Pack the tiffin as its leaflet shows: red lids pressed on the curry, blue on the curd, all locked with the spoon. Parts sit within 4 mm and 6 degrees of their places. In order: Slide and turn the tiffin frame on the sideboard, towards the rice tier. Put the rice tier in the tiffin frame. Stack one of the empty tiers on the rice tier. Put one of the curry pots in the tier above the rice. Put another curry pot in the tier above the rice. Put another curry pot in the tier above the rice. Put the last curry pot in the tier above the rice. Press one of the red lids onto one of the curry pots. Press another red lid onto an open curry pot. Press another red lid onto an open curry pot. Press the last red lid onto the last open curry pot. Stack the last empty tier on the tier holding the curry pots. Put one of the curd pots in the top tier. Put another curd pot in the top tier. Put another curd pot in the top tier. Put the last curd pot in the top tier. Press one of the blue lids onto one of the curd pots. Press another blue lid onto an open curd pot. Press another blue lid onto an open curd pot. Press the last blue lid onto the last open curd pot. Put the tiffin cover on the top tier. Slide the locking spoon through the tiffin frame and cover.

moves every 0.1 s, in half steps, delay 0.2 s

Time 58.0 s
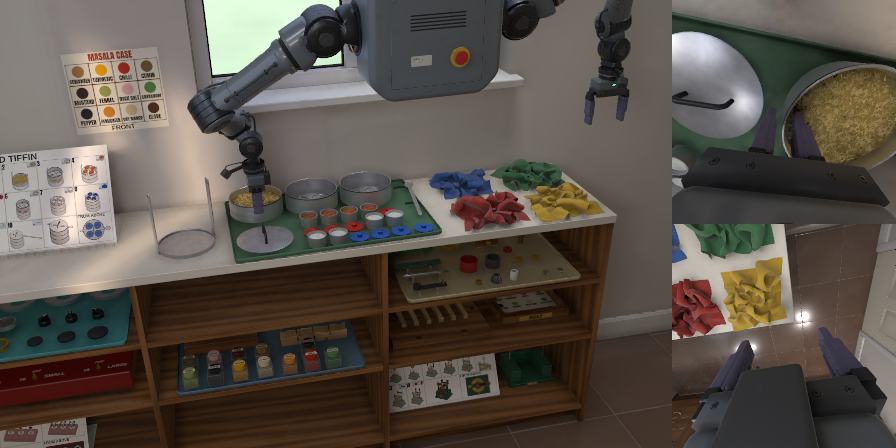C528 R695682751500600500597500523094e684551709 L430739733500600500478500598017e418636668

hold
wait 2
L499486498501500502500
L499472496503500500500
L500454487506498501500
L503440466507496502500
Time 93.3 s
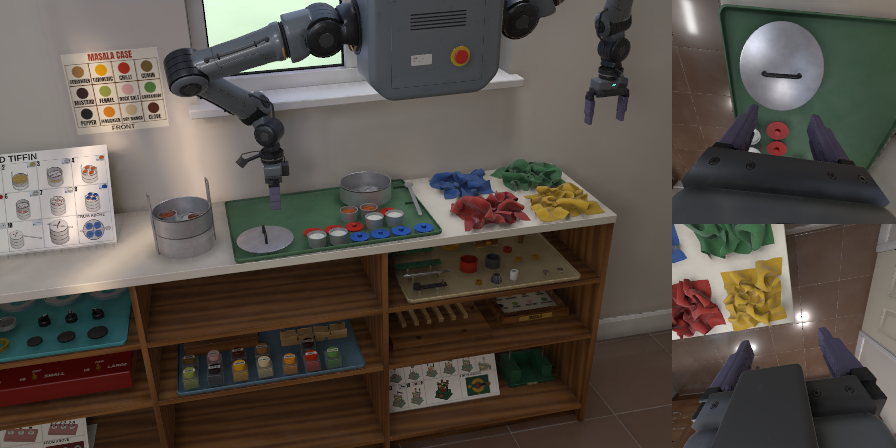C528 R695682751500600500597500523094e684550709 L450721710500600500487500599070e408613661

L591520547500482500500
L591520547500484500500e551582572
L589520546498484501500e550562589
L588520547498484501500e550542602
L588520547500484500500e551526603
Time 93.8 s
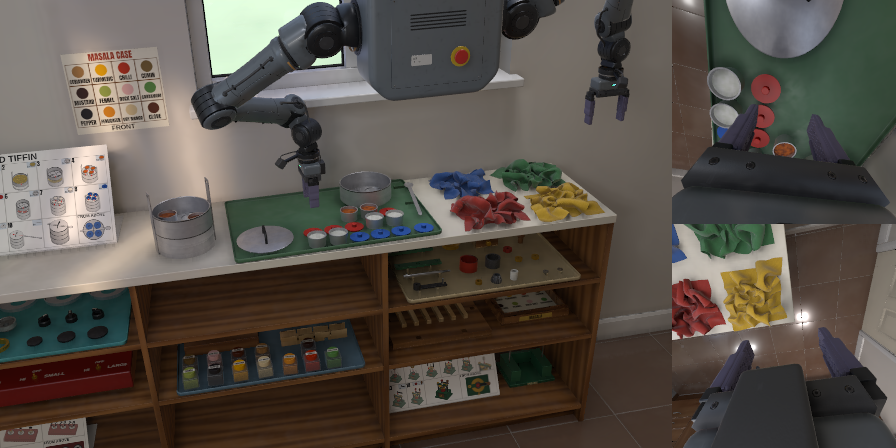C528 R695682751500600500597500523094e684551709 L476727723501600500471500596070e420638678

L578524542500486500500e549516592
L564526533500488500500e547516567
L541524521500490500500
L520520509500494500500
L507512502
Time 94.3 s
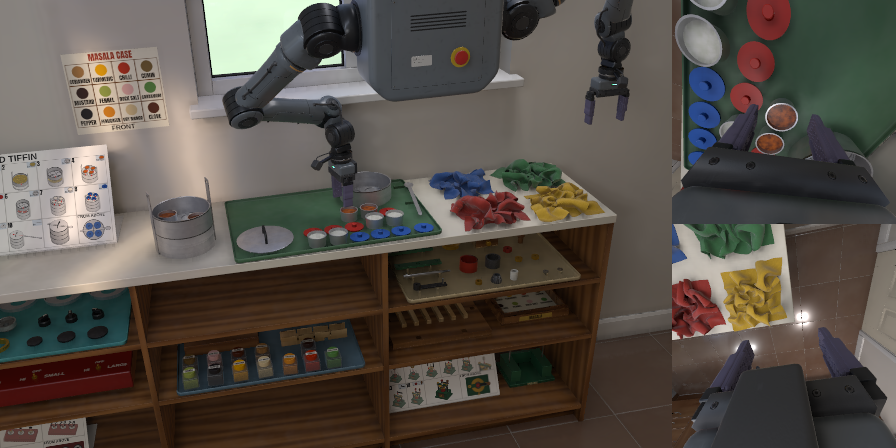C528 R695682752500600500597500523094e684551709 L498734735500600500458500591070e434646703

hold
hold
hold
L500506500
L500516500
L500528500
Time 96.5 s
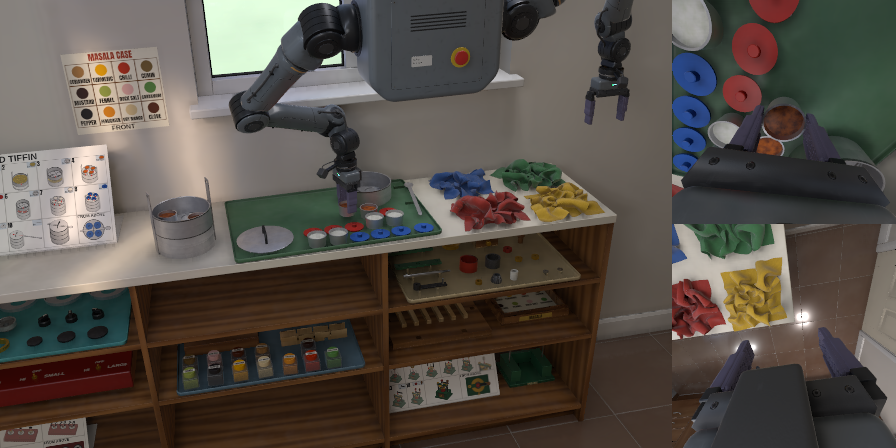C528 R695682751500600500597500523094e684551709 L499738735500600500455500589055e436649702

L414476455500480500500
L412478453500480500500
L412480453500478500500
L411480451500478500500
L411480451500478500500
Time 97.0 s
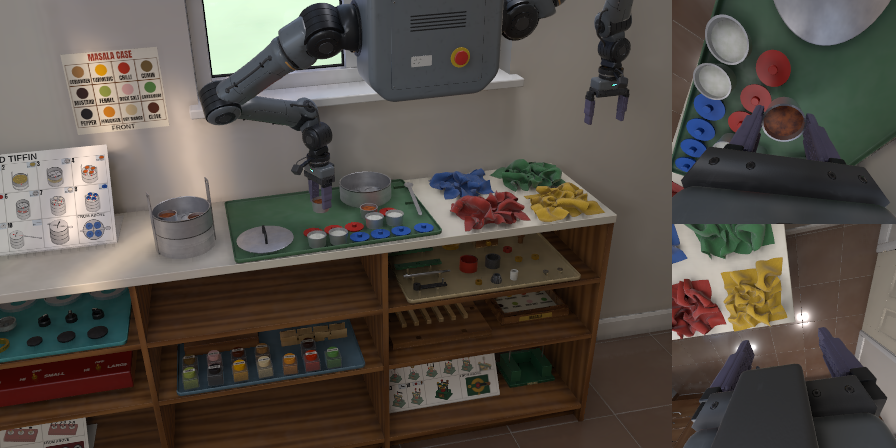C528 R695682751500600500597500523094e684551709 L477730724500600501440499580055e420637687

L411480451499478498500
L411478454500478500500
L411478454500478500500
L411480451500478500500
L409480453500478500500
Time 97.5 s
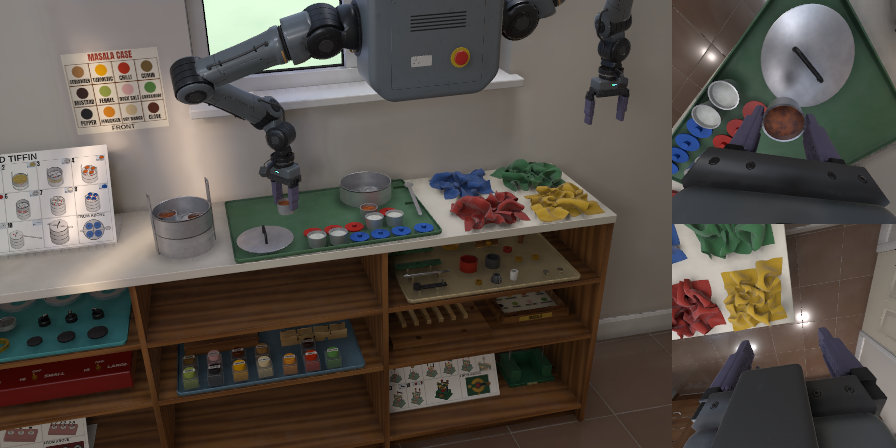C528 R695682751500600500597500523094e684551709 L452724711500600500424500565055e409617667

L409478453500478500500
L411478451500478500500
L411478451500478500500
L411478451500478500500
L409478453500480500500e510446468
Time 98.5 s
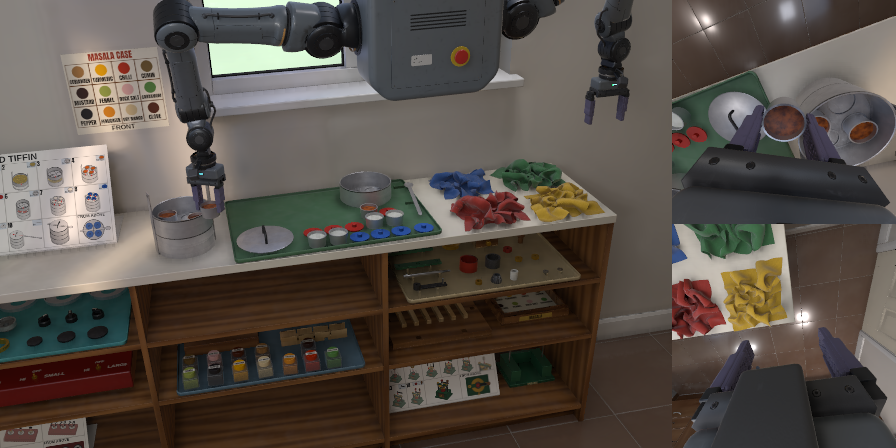C528 R695682751500600500597500523094e684550709 L402713686500600500404500528055e408580648

L412500528
L429502533
L451502525
L471502516
L487502506
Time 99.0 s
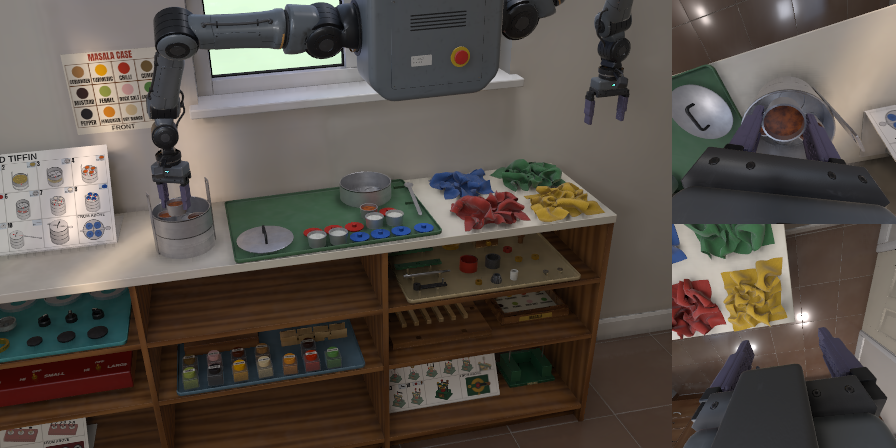C528 R695682751500600500597500523094e684550709 L379713691500600501403500524055e407585650

hold
hold
L500508500
L500522500499500498500
L500542500
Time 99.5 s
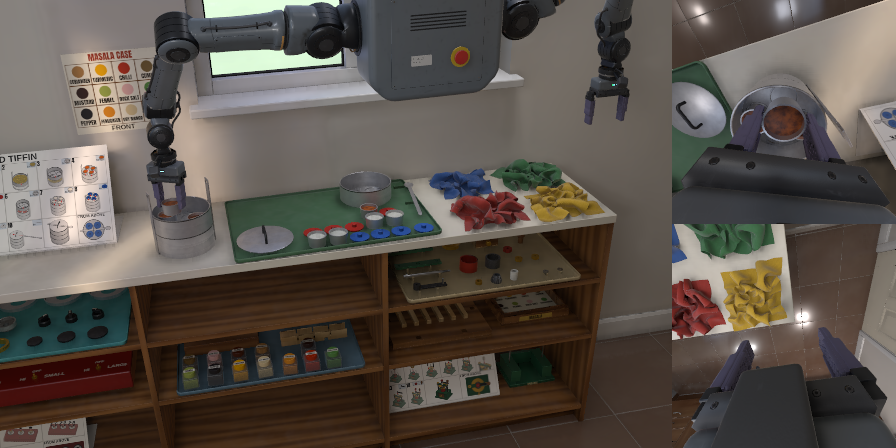C528 R695682751500600500597500523094e684550709 L376713692499600501403499524055e407587652

L500556500
L502554499
L500544500
L500530500
L500518500500500500510
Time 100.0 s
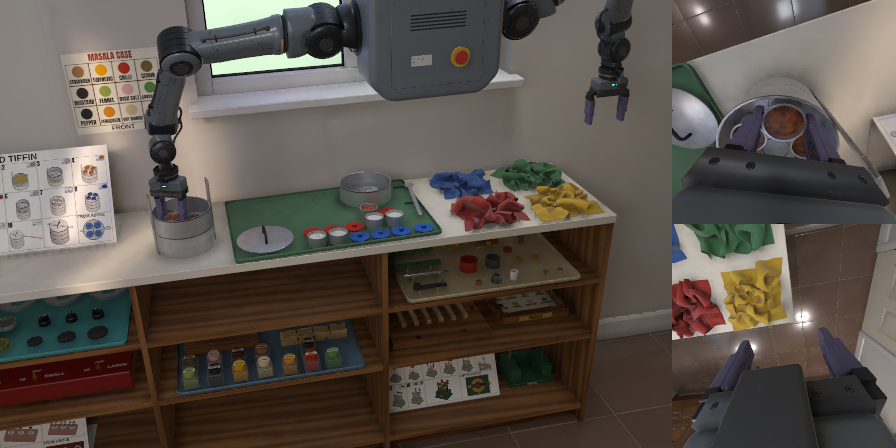C528 R695682751500600500597500523094e684551709 L376726692500600500403500524055e406596655

L500508500500500500508
hold
L500502500
hold
L500500500
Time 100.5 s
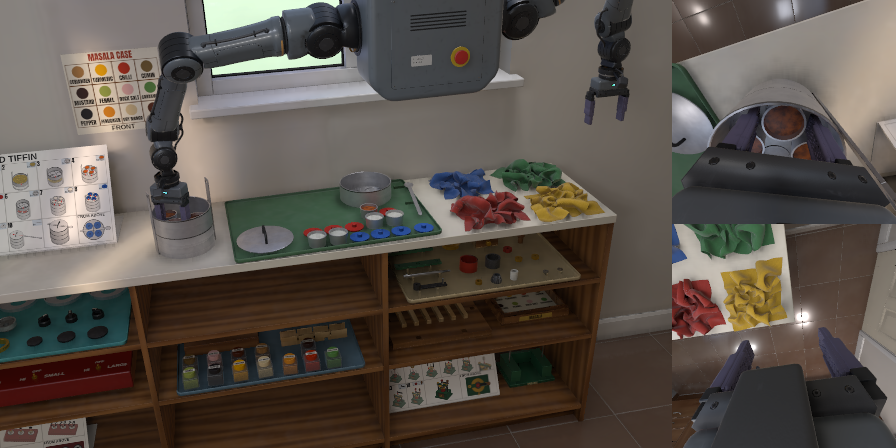C528 R695682751500600500597500523094e684550709 L376729692500600500403500524064e406600657

hold
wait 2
L500488500
L500472500
L497450500
L502434499
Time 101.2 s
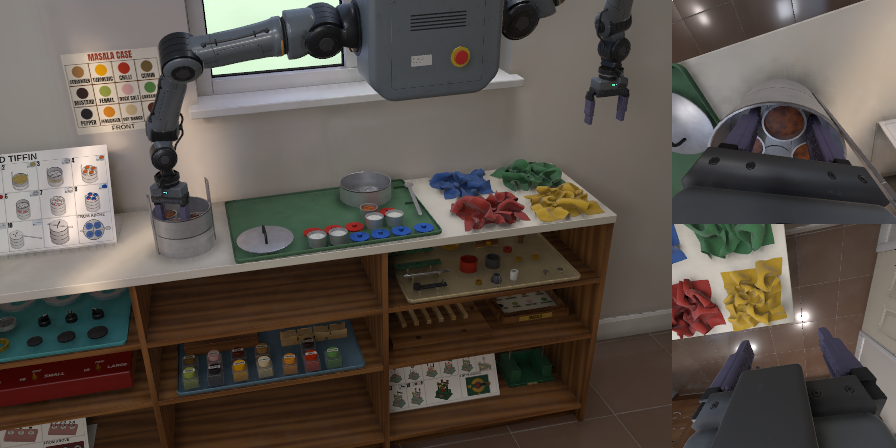C528 R695682751500600500597500523094e684551709 L376728692500600500403500524063e406599657

L513434494
L531446490500500500500
L557470484
L579492479500500500507
L595504489
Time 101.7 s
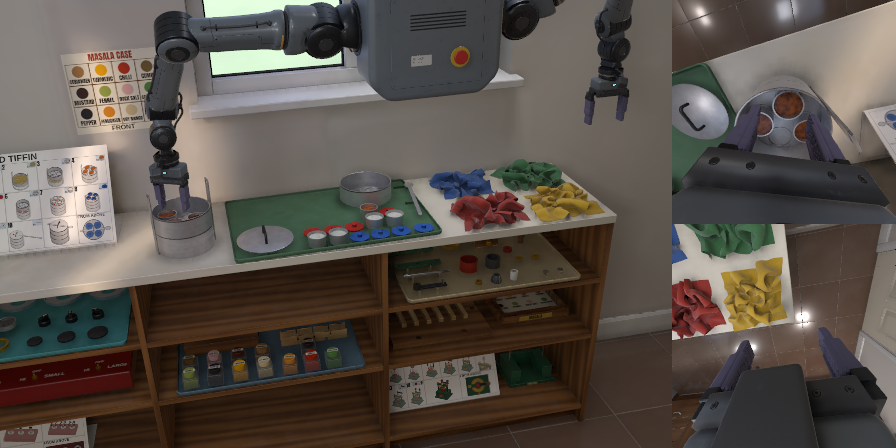C528 R694682751500600500597500523094e684551709 L379713691500600500403500524063e407585651

L601508503
L600512521
L599516535
L597518542
L594518545
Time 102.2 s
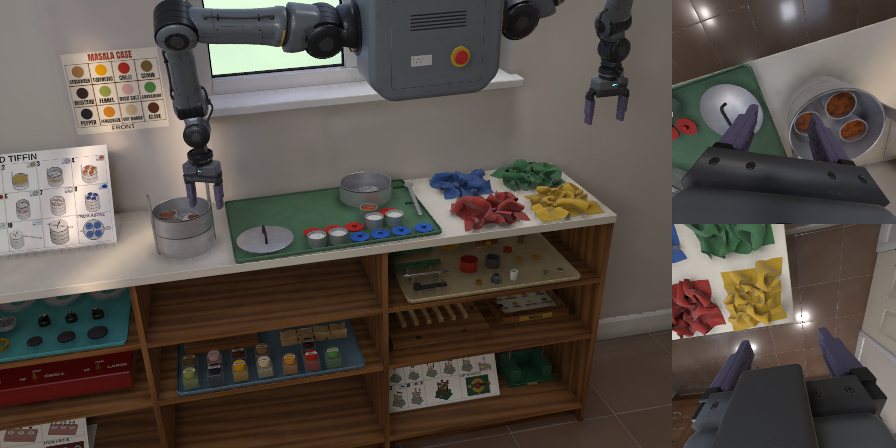C528 R695682751500600500597500523094e684551709 L404713690499600500403499524070e408581649

L595516543
L595516543
L594518542
L594518542
L595516543
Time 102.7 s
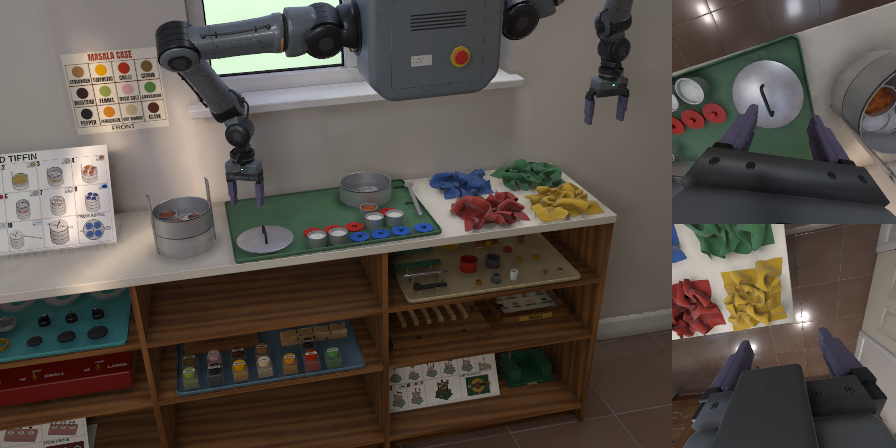C528 R695682751500600500597500523094e684550709 L431718702500600500403500524070e406595655

L595516543e511580558
L595518543
L592518543
L595518541
L595516543
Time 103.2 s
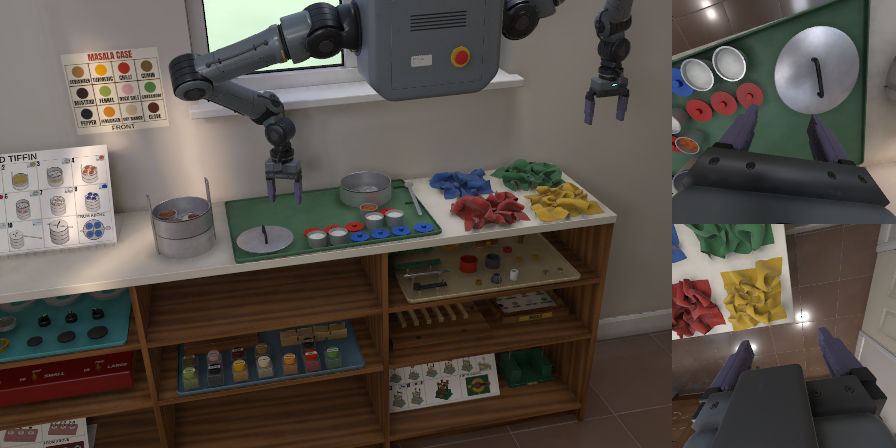C528 R695682751500600500597500523094e684551709 L457723714500600500403500524070e409617669

L595516543
L594516542e558564580
L595516541e559544594
L595516543500498500500e562524607
L594516545e566510612
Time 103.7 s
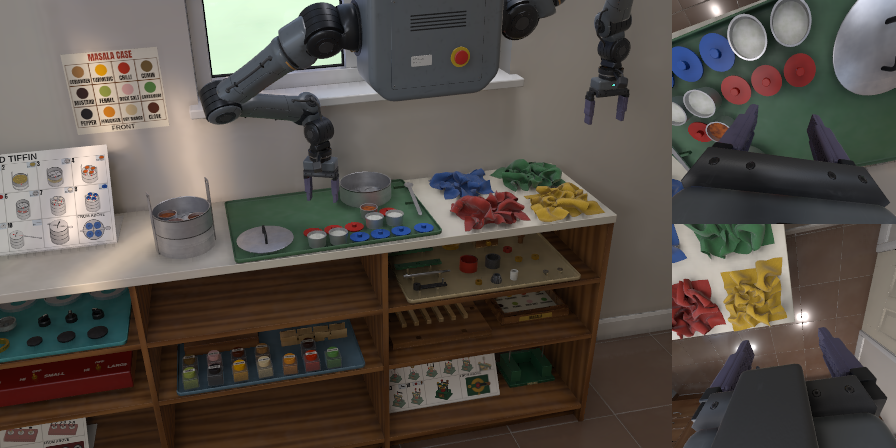C528 R695682751500600500597500523094e684550709 L484727725500600500403500524070e422638690

L591516542e571502605
L583520535e570508579
L569522531
L546522519
L523520509
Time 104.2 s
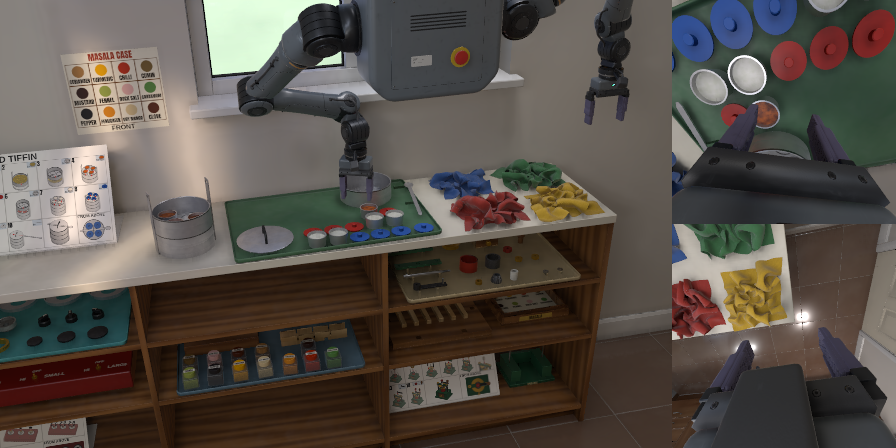C528 R695682752500600500597500523094e684551709 L509732737500600500403500523070e441643717

L505512503
L500504500
hold
hold
L502506499
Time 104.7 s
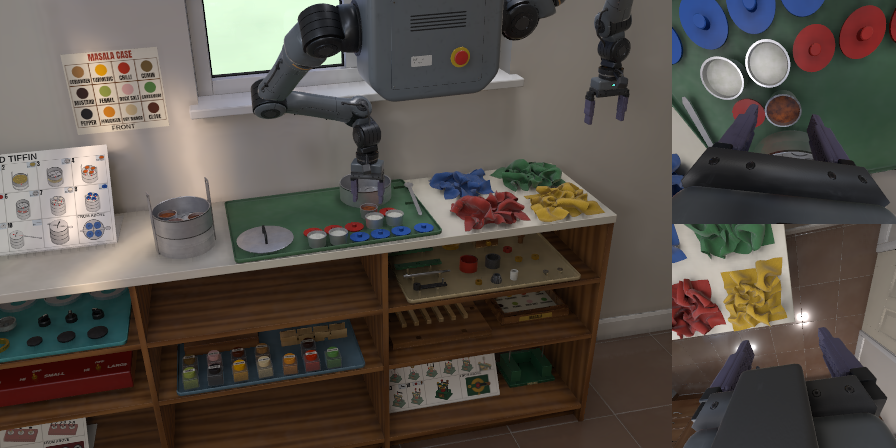C528 R695682751500600500597500523094e684551709 L516736740500600500403500524070e448645720

L502516499
L501528502
L501534502
L500528500
L499520498500502500475
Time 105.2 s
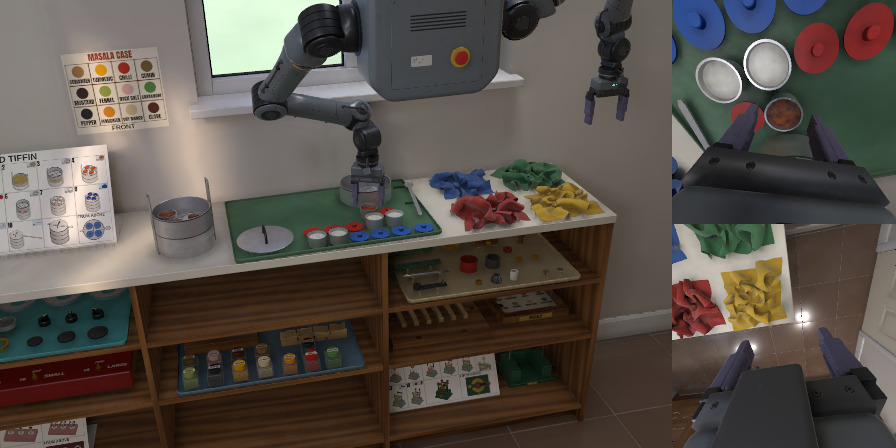C528 R695682751500600500597500523094e684551709 L516740739500600500403500523070e449647719

L500512500
hold
hold
hold
hold
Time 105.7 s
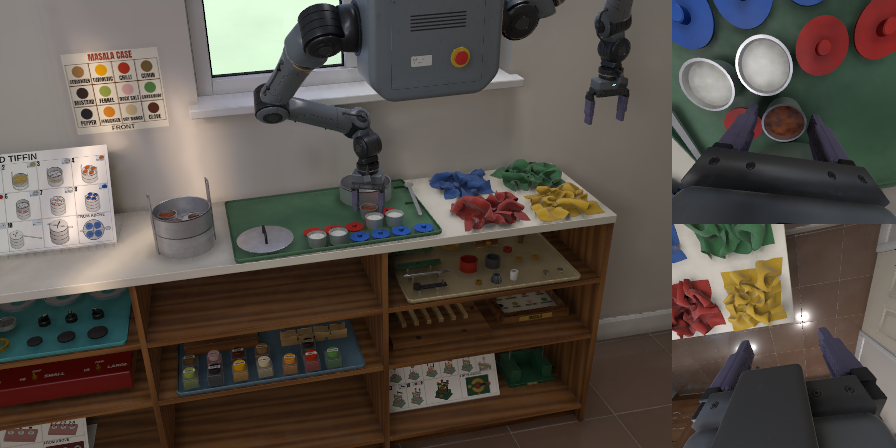C528 R695682751500600500597500523094e684551709 L516745740500600500403500524066e450648719

L500500500
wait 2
L500488500
L497474500
L485460494
L470450486e463474496
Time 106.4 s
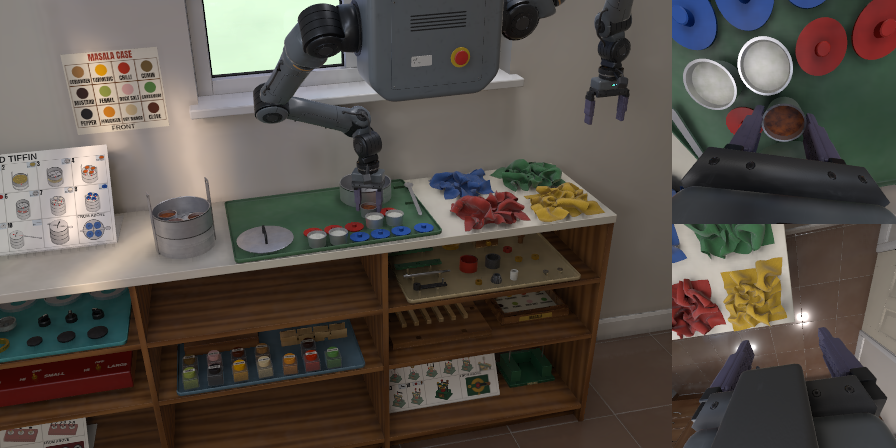C528 R695682751500600500597500523094e684551709 L516743739500600500403500524055e450648719

L443458474e442468480
L420472465e426466457
L408478457e418464441
L406480455e419458432
L405480457e423452426
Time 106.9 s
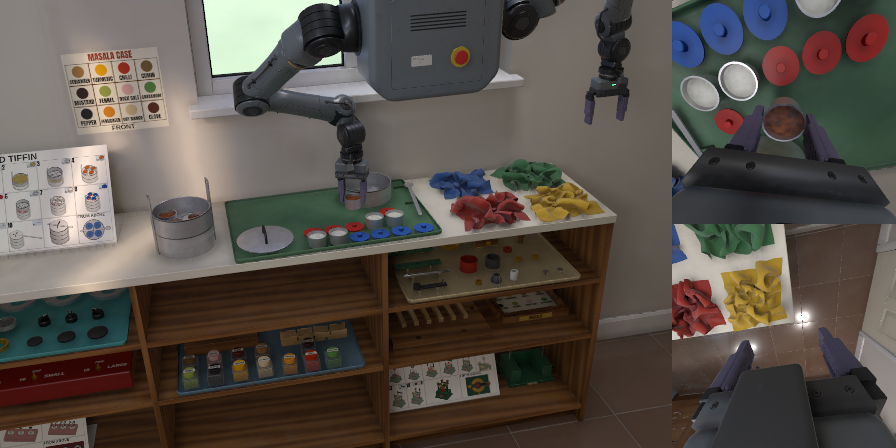C528 R695682751500600500597500523094e684551709 L502733733500600500403500524055e437641714

L405480457e430446421
L405480457e436442416
L405480457e445438414
L405480457e452434413
L405480457e462430412
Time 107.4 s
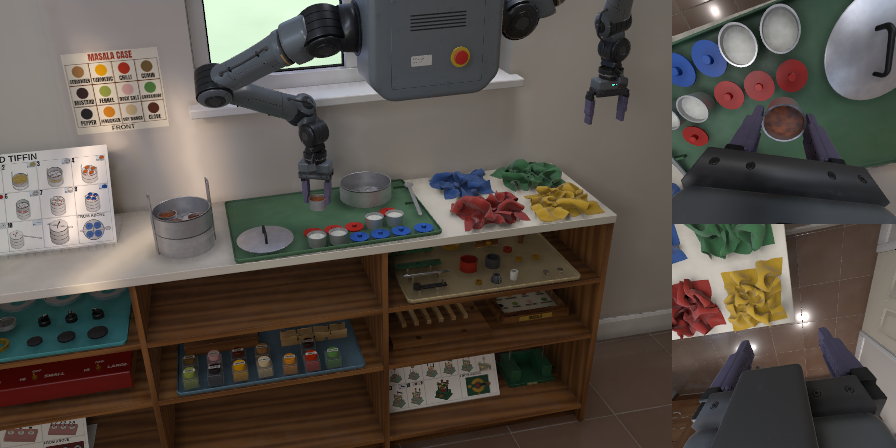C528 R695682751500600500597500523094e684551709 L475727721500600500403500524055e416627693

L405480457
L405480457
L405480457
L405480457
L405480457
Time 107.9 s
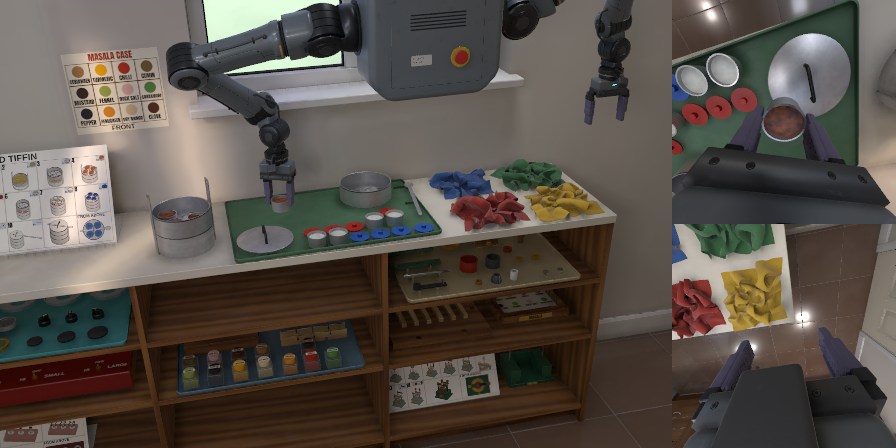C528 R695682751500600500597500523094e684550709 L448721709500600500403500524055e406608669

L403480458
L402480456
L405480457
L403480461
L402480469e510476468
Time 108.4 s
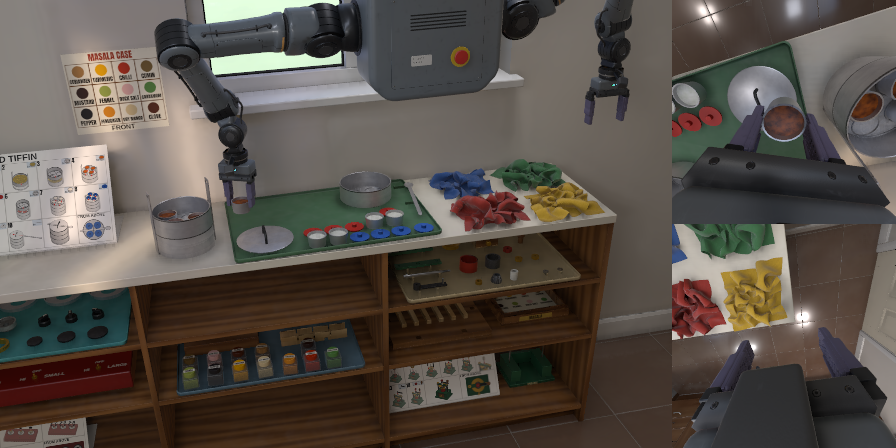C528 R695682751500600500597500523094e684550709 L422716697500600500403500524055e407591651

L404484496
L409490528
L422498559
L433502576
L443504578
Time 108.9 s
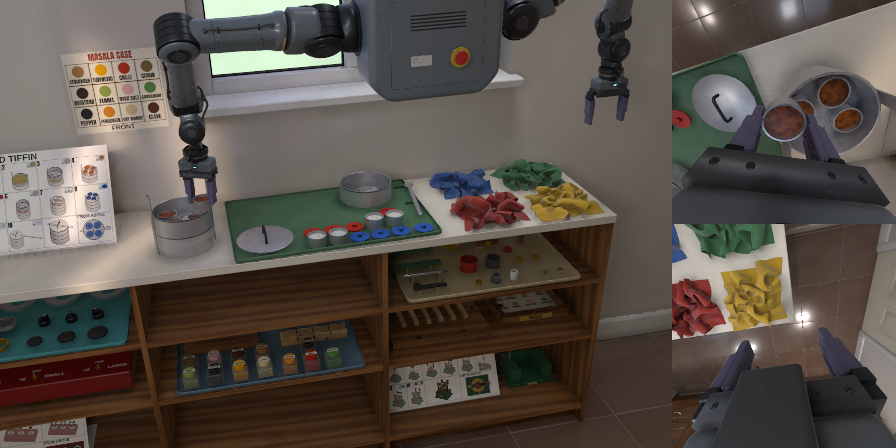C528 R695682751500600500597500523094e684551709 L395712696500600500403500524055e408587646

L451502569
L465502549
L479502531
L490500513
hold
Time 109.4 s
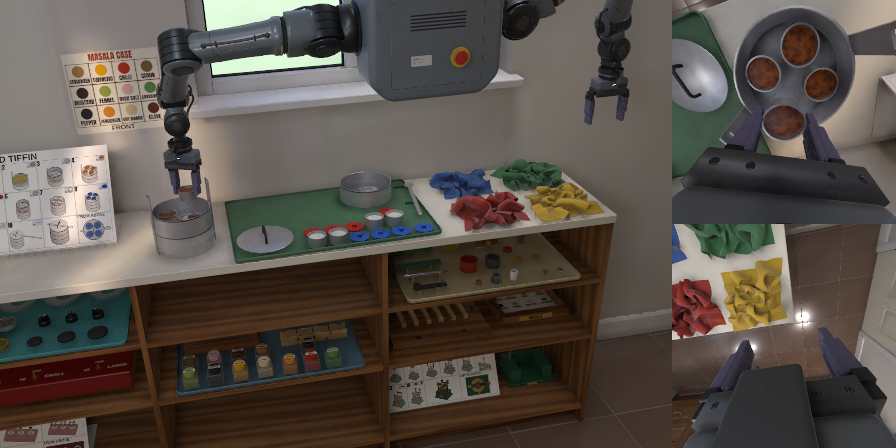C528 R695682751500600500597500523094e684551709 L382713714500600500403500524055e405597660

hold
hold
L500510500
L500522500
L500542500
L500554500
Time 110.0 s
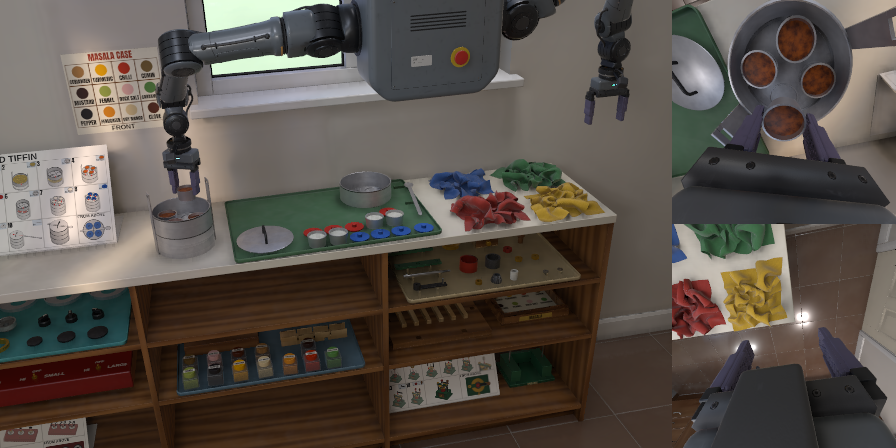C528 R695682751500600500597500523094e684551709 L382714715500600500403500524055e405599661

L502554499
L500544500
L500530500
L500518500500500500510
L499510498500500500508
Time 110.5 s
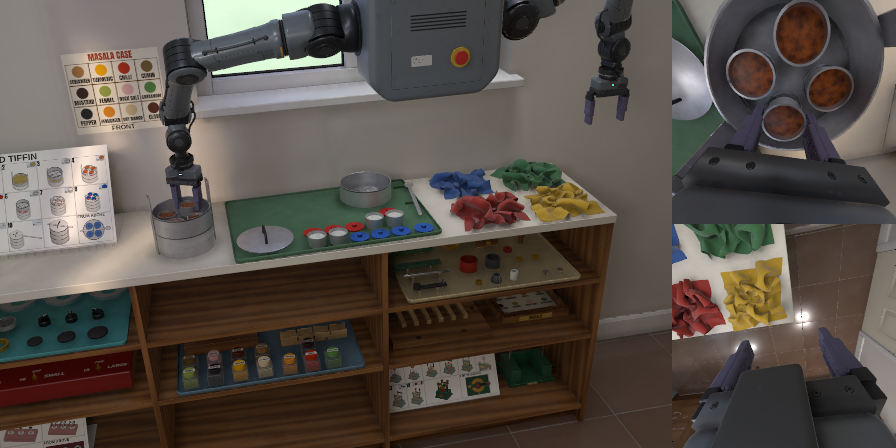C528 R695682751500600500597500523094e684551709 L382727715500600500403500524055e406605667

L500504500
hold
hold
hold
hold
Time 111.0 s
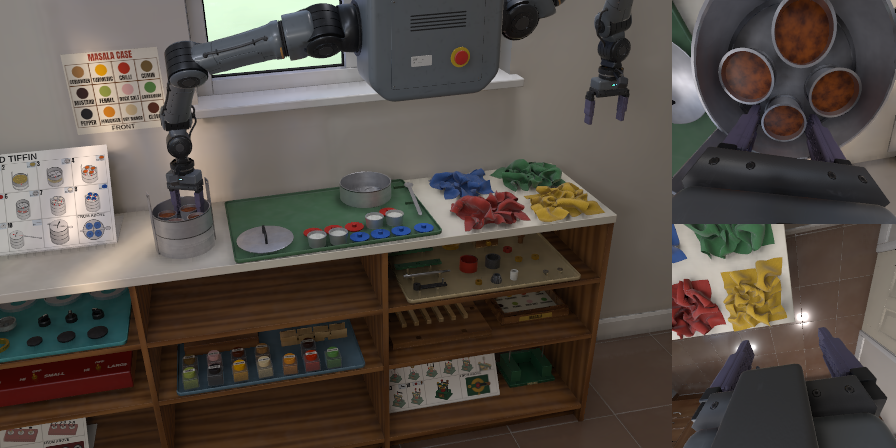C528 R695682751500600500597500523094e684551709 L382729715500600500403500524063e406607668

hold
L500488500
L500472500
L498448501
L500430497
L509432485500502500500
L521450469
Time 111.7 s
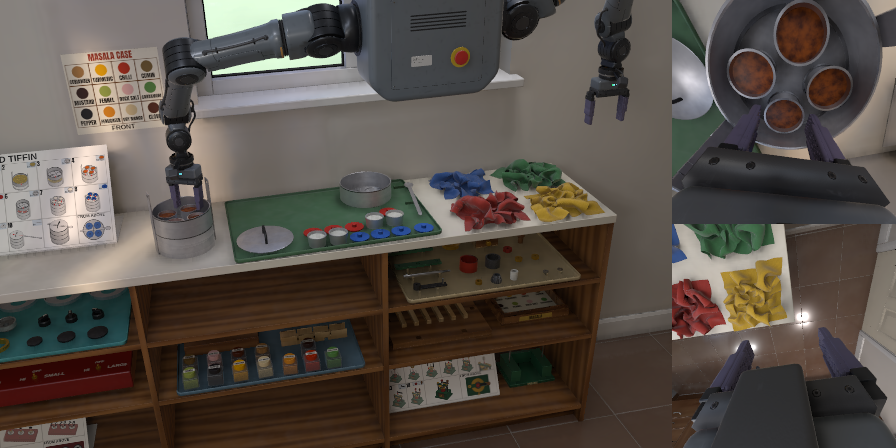C528 R695682751500600500597500523094e684551709 L382723715500600500403500524063e406603665

L539474447500504500500
L553492428500508500500
L561500416499510498500
L569502420500510497469e513462450
L580510442502508499500
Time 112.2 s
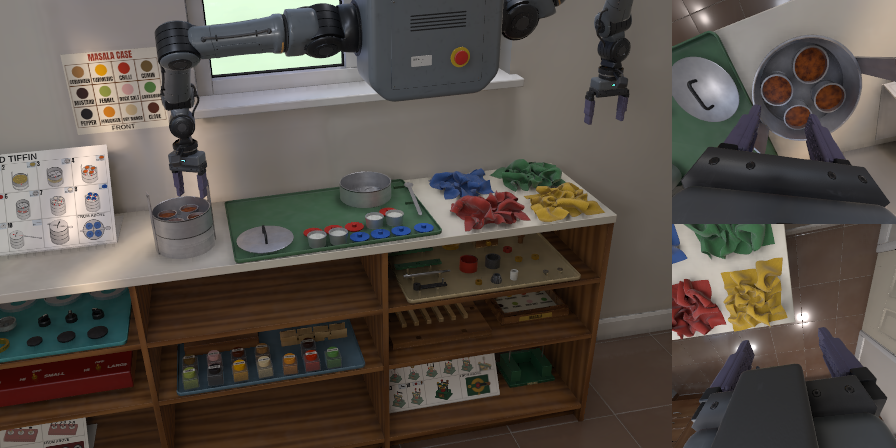C528 R695682751500600500597500523094e684551709 L389711704499600500404499528063e406591652

L588518472502508499500
L595524499500510500500
L599526522500510500500
L599528532500510500500
L599530535500508500500
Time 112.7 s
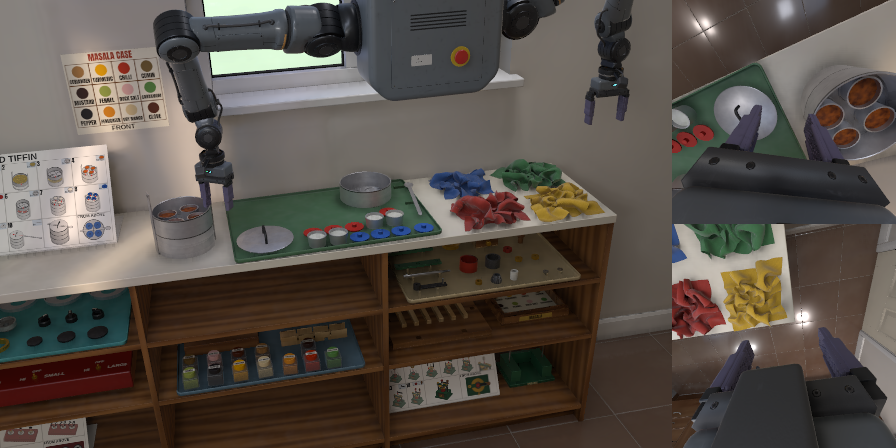C528 R695682751500600500597500523094e684550709 L412715691500600500407500537053e408586646

L599530535499508498500
L599528535499510498500
L598528534500510500500
L598530534500510500500
L598530534500510500500
